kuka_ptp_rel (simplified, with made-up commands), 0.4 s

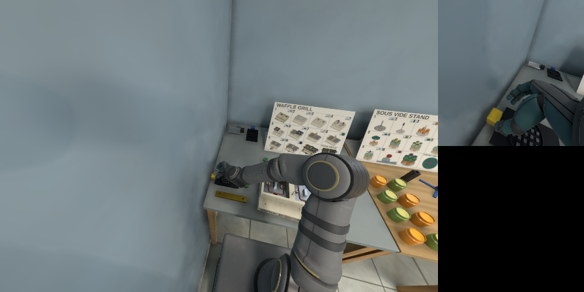R joints 13 34 47 126 32 -22 -7, 444 275 59, 0 53 -85, 100 0 0, 44, tips 13 11 105, 20 68 105, 6 67 105. Torso joints 580. Base. Camera 19 176 695, 69 15 -71, 21 -98 0

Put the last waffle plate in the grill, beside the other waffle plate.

PTP_REL {A1 -4.44, A2 7.19, A3 -2.25, A4 -2.71, A5 -1.45, A6 -5.13, A7 -0.56}
